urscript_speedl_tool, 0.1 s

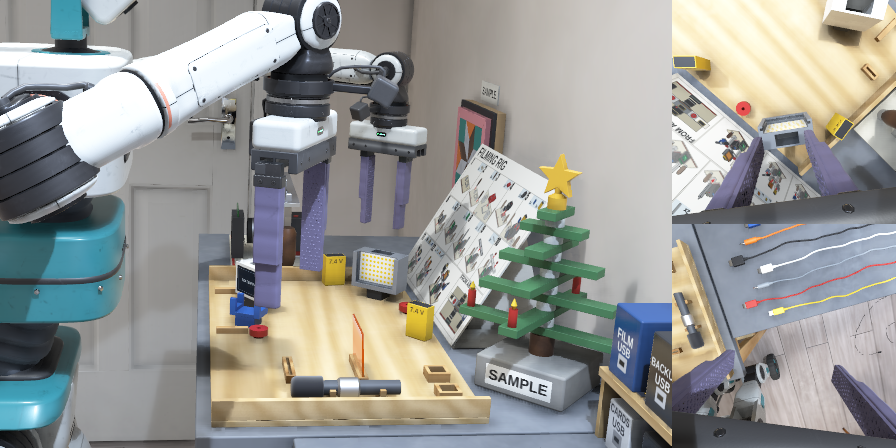R -32 283 932, 0 100 0, -28 0 -96, 128. L 100 379 1617, 0 100 0, -86 0 51, 54. Base. Camera 535, 1 24 97, 100 -5 0

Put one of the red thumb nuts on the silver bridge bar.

speedl(in_tool([0.000, 0.000, 0.000, 0.00, 0.00, 0.00]), a=5) # right
rq_move(0) # right
speedl(in_tool([0.079, -0.126, 0.052, 0.03, -0.02, -1.16]), a=5) # left
rq_move(148) # left
set_base([0.000, 0.000, 0.00])
